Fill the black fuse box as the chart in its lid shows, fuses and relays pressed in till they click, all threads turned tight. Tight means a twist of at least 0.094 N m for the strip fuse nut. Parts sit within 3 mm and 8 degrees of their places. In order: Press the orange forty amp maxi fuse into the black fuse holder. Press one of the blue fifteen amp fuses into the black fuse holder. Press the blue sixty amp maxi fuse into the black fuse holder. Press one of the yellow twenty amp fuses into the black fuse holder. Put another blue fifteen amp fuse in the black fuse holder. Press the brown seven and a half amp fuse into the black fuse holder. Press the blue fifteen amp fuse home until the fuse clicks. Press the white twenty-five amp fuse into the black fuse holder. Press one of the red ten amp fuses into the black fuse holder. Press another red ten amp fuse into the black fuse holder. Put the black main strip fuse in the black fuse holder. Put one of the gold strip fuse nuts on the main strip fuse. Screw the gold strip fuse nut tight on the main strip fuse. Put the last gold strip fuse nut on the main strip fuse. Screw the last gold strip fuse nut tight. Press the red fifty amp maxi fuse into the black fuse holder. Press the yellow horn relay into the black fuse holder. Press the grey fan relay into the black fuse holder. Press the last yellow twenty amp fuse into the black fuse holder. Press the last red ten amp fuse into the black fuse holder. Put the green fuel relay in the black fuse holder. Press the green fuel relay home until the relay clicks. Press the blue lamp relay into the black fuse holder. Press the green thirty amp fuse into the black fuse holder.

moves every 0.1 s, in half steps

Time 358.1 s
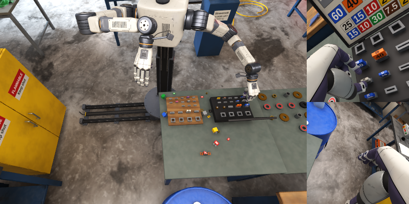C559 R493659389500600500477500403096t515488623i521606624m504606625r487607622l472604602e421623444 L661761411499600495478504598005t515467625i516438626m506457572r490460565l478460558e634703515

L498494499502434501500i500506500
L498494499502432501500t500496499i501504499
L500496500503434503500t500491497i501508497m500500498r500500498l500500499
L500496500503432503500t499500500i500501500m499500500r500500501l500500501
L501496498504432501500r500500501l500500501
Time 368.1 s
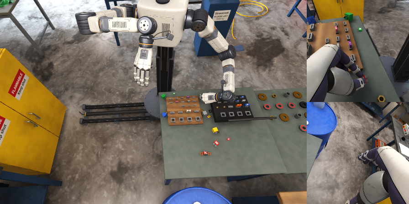C559 R493659389500600500477500403096t515488623i521606624m504606625r487607622l472604602e421623444 L591773429494582557599500510000t515461624i516445625m506456567r490460559l479461554e628716478

Lt501494498m500499498
Lr500498499l500499499
hold
L500500500
L497496495493500499500
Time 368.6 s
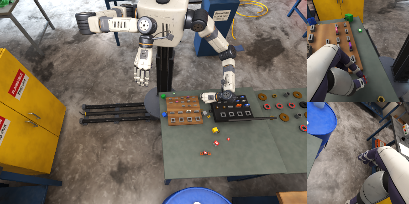C559 R493659389500600500477500403096t515488623i521606624m504606625r487607622l472604602e421623444 L591773429494582557599500510000t515461624i516445625m507455565r490458558l479460552e629716478

L492492491481500497500
L486488483470500498500
L482484477463500498500
L481482473457498498500
L479482472453498497500
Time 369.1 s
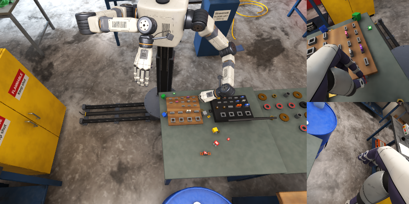C559 R493659389500600500477500403096t515488623i521606624m504606625r487607622l472604602e421623444 L587770423496595532599501511000t515461624i516445625m507455565r490458558l479459552e630715484

L477482471453500497500
L477484471454500496500
L476484472454500496500
L478484474453500497500
L479484472453498497500
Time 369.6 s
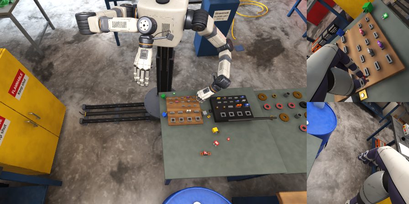C559 R493659389500600500477500403096t515488623i521606624m504606625r487607622l472604602e421623444 L581765412500599485599501510000t515461624i516445625m506455565r490458558l479459552e628716495

L477486471453498497500t501493498i501506498
L477486471451500496500t501494498
L479488472451500496500
L479494475453500497500
L481502479454500498500
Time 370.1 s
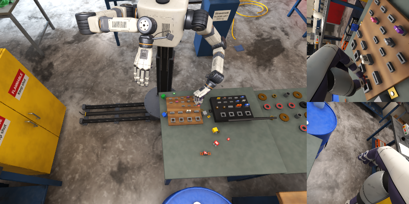C559 R493659389500600500477500403096t515488623i521606624m504606625r487607622l472604602e421623444 L575762403504583444599502510000t515461624i516445625m507455565r490458558l479459552e621720506

L486512486457500498500
L494520492460500498500
L497526497464500499500
L497530500470500498500
L499534502478500498500
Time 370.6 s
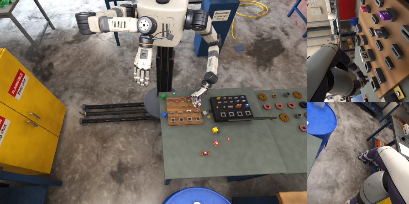C559 R493659389500600500477500403096t515488623i521606624m504606625r487607622l472604602e421623444 L574767401506561421599503510000t515461624i516445625m506455565r490458558l479459552e615721516

L502532501487500497500
L502520501
L500508500497500500500
hold
hold
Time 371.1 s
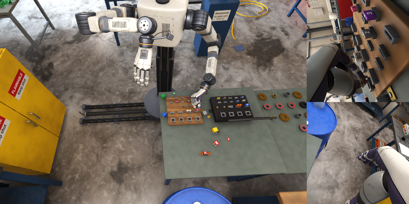C559 R493659389500600500477500403096t515488623i521606624m504606625r487607622l472604602e421623444 L574771401506557418599503510000t515461624i516445625m507455565r490458558l479459552e614721517

hold
hold
L497498500
hold
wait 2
L500506500502500501500
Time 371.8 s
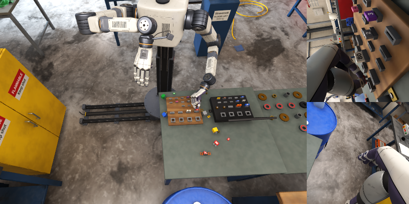C559 R493659389500600500477500403096t515488623i521606624m504606625r487607622l472604602e421623444 L574770401506557418599503510000t515461624i516445625m506455565r490458558l479459552e614721517

L498512499
L498512499
L500510500
hold
L500502500
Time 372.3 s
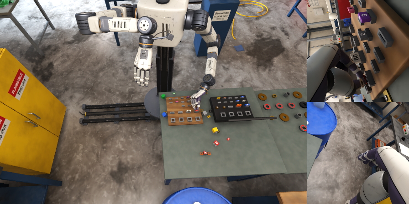C559 R493659389500600500477500403096t515488623i521606624m504606625r487607622l472604602e421623444 L574773401506558419599503510000t515461624i516445625m506455565r490458558l479459552e614722516

Le493504502
hold
hold
L500502500
L500506500i501505498
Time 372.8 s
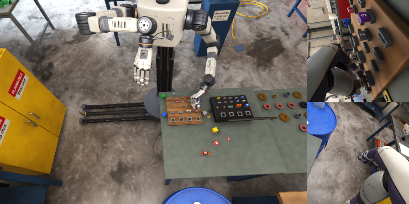C559 R493659389500600500477500403096t515488623i521606624m504606625r487607622l472604602e421623444 L574773401506558419599503510000t515461624i516445625m506455565r490458558l479459552e613722517

Lt500497499i500503499m500500502r500500502l500500501
Lt500502500i499498500m500501505r500502503l500501504
Lt500506500i499495500m500501508r500501506l500501503
Lt500506500i499494500l501502503
Lm500501503r500500504l501501503
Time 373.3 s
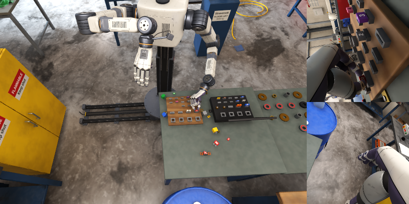C559 R493659389500600500477500403096t515488623i521606624m504606625r487607622l472604602e421623444 L574774401506558419599503510003t515466624i516440625m507456573r490460564l479461556e613722517

Lm500500502
Lr500500502
L500498500l500500501
L500486500
L500472500l500499501
L500464500
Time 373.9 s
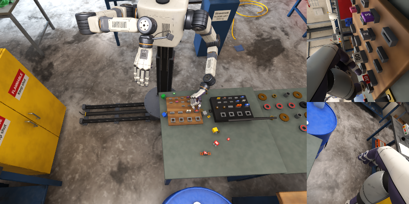C559 R493659389500600500477500403096t515488623i521606624m504606625r487607622l472604602e421623444 L574771401506558419599503510005t515467624i515439625m507456575r491460566l479461559e613722517

L500464500
L500476500
hold
hold
hold
hold
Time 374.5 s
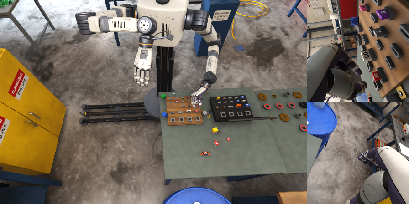C559 R493659389500600500477500403096t515488623i521606624m504606625r487607622l472604602e421623444 L574766401506558419599503510005t515467624i515439625m507456575r491460566l479461559e614721518

L501498498505494509500t500502500i500499500
L503496497513488522500
L504496495519480534500t500501500
L507494495527472543500
L508492494530468546500
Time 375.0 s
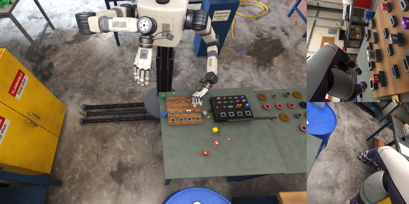C559 R493659389500600500477500403096t515488623i521606624m504606625r487607622l472604602e421623444 L575765400501571430592527529006t515469624i516438625m507456575r491460566l479461559e612722518

L508492491530466546500e466520503
L508494491533462545500e458524504
L506494492535460542500e453524503
L506492492533460538500e446526499
L508494494535458537500e451522496
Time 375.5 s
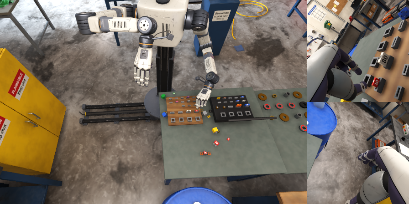C559 R493659389500600500477500403096t515488623i521606624m504606625r487607622l472604602e421623444 L576764399491587452560543567006t515469624i516438625m507456575r491460566l479461559e601728518

L508494494537456534500e472516490
L506494492540454530500e488512483
L508494491539454528500e491512477
L508496491541452526500e496512471
L508494491540452523500e492514462
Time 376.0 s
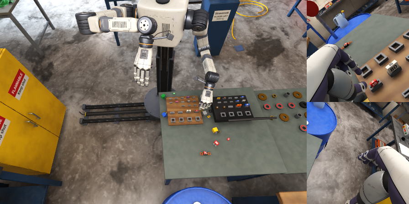C559 R493659389500600500477500403096t515488623i521606624m504606625r487607622l472604602e421623444 L578763398480596480514523596006t515469624i516438625m507456575r491460566l479461559e597732513

L506496492539456519500e496514458
L505506494531466513500e493512465
L504516495520478507500e486510476
L501514498510488503500e487506487
L500506500
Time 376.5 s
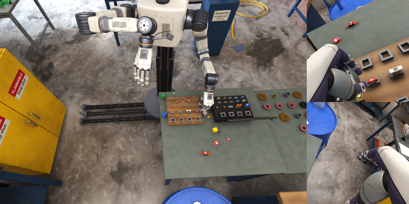C559 R493659389500600500477500403096t515488623i521606624m504606625r487607622l472604602e421623444 L579765397474596494490504599006t515469624i516438625m507456575r491460566l479461559e594735505

hold
hold
L486516498e507498501
L471534497500502500500e512496502
L474540500e506498502
L490534499
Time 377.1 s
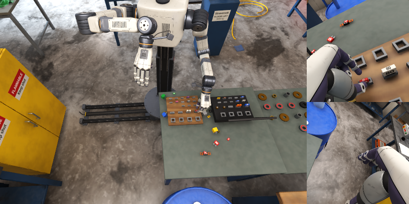C559 R493659389500600500477500403096t515488623i521606624m504606625r487607622l472604602e421623444 L575771397475597494491504600006t515469624i516438625m507456575r491460566l479461559e595734505

L497522500
hold
hold
Lt500495500i500504500
hold
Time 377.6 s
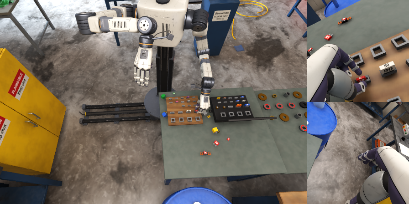C559 R493659389500600500477500403096t515488623i521606624m504606625r487607622l472604602e421623444 L575773397474596494491504600003t515467624i516440625m507456575r491460566l479461559e595735506

Lt500495500i500504500
Lt500496500i500504500
Lt500496500i500504500
Lt500496500i500505500
Lt500499500i500502500
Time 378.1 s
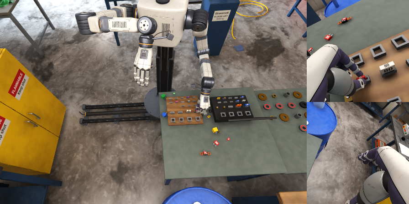C559 R493659389500600500477500403096t515488623i521606624m504606625r487607622l472604602e421623444 L575773397474596494491504600000t515462625i516444626m507456575r491460566l479461559e595735506

Lt501495498i501505498m500500499r500500499l500500499
Lt501490496i502510496m500500497r500500497l500500497
Lt501487495i502512495
L500498500m500500497r500500497l501500497
L499492502m500500497r499500497l501499498
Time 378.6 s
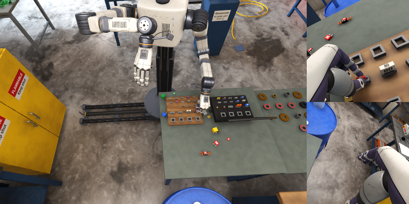C559 R493659389500600500477500403096t515488623i521606624m504606625r487607622l472604602e421623444 L574773397474596494491504600000t515461624i516446625m507456571r491460563l479461556e595735506

L500484500m500500497l501499498
L500476500m500500497r500500497l500500498
L500472500
L500480500t502488496i502512495m500500497r500499497l500500498
hold
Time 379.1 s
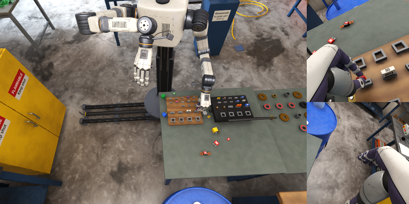C559 R493659389500600500477500403096t515488623i521606624m504606625r487607622l472604602e421623444 L574768397474597494491504600000t515461624i516446625m507456567r490459559l479460553e596734505

Lm500500497r500499498l500499498
hold
L500498500m500500497r500499498
L500482500
L503466500
L514448502
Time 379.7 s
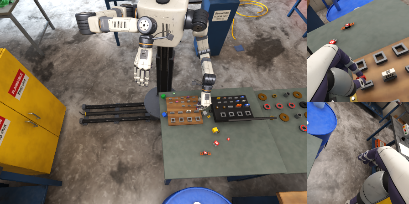C559 R493659389500600500477500403096t515488623i521606624m504606625r487607622l472604602e421623444 L575764397474596494491504600000t515461624i516446625m507456563r490458556l478459551e597734504

L530438507
L555452512500502500500
L574472515
L585490516
L588498516
